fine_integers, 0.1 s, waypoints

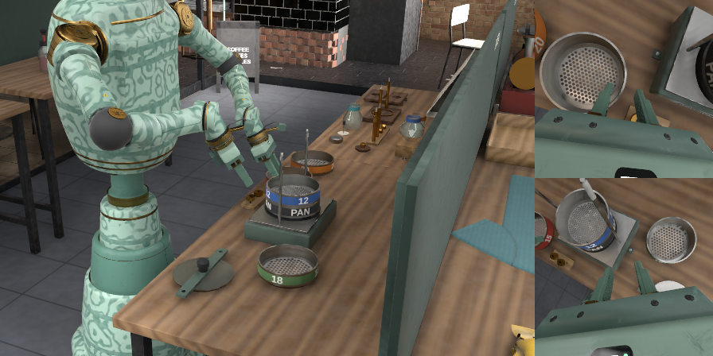R 434 -77 216, 38 33 -86, 63 -77 -2, 38. L 378 298 76, 49 8 -87, 17 -99 0, 39. Base. Camera 1080 -1500 888, -35 85 -39, 92 39 2
43401,-7704,21625,-26938,-9508,-7188,3752,37845,29830,7631,-29845,-2479,-7864,3851,0,0,0

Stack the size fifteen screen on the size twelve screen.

43456,-7767,21678,-26838,-9603,-7276,3752,39660,30158,4231,-29844,-2472,-7860,3851,-14,61,2
